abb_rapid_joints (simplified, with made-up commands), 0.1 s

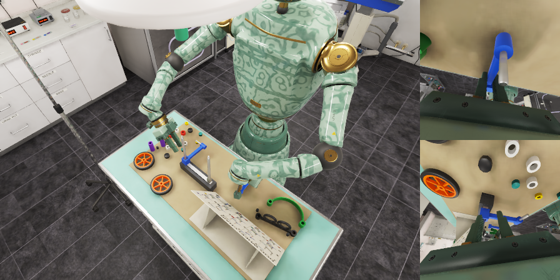R joints 52 34 -51 80 111 -86 -66, 524 -135 104, -3 62 -79, -89 -38 -27, 30. L joints 56 31 -73 81 120 -120 -88, 388 177 31, -50 -3 -87, 5 -100 0, 13. Torso joints 299. Base. Camera 878 424 958, -44 -44 -78, -69 73 -2
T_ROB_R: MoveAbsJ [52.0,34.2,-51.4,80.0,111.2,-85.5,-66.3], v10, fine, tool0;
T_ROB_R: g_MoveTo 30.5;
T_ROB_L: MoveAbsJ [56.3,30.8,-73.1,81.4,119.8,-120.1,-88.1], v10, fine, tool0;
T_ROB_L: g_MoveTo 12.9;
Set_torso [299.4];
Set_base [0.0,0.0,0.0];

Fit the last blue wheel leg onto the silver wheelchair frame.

T_ROB_R: MoveAbsJ [51.8,35.7,-53.0,85.1,104.9,-85.1,-65.5], v300, fine, tool0;
T_ROB_L: MoveAbsJ [58.6,33.2,-73.2,85.8,123.0,-119.7,-81.9], v200, fine, tool0;
T_ROB_L: g_MoveTo 0.0;
Set_base [0.1,0.0,0.0];
